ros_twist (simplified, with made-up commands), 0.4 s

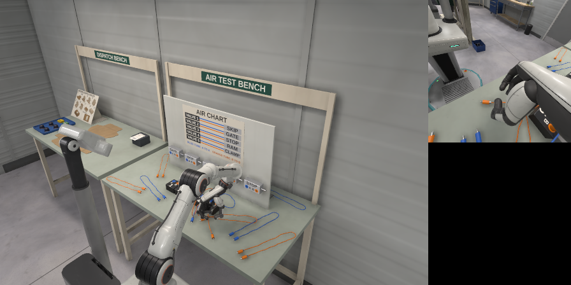R 551 142 942, -27 -29 -92, -59 80 -8, 13, tips 24 42 154, 24 92 156, 9 61 106, -14 57 93, -30 55 84. Base. Camera -374 -674 2063, 68 57 -46, 64 -77 -2

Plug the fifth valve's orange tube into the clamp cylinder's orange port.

twist: {linear: {x: -0.010, y: -0.003, z: -0.113}, angular: {x: 0.14, y: 0.07, z: 0.48}}
gripper: {position: 0.014}
thumb: {thumb_x: 0.000, thumb_y: 0.000, thumb_z: 0.000}
index: {index_x: 0.000, index_y: 0.000, index_z: 0.000}
middle: {middle_x: 0.000, middle_y: 0.000, middle_z: 0.000}
ring: {ring_x: 0.000, ring_y: 0.000, ring_z: 0.000}
little: {little_x: 0.000, little_y: 0.000, little_z: 0.000}
cmd_vel: {linear: {x: 0.000, y: 0.000}, angular: {z: 0.000}}
